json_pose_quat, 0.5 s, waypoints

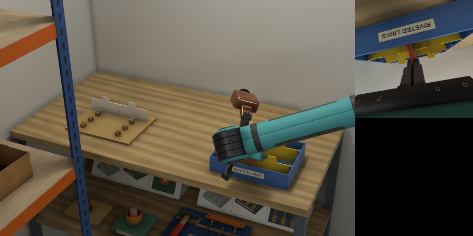R 684 8 92, -2 -84 -55, 100 -2 1, 2. Camera 313 1312 944, 37 -79 -48, -91 -42 -2
{"arm": {"position": [0.684, 0.008, 0.092], "rotation": [0.334, 0.631, 0.613, -0.338], "gripper": 0.002}}

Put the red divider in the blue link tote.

{"arm": {"position": [0.683, 0.007, 0.079], "rotation": [0.334, 0.630, 0.614, -0.339], "gripper": 0.000}}
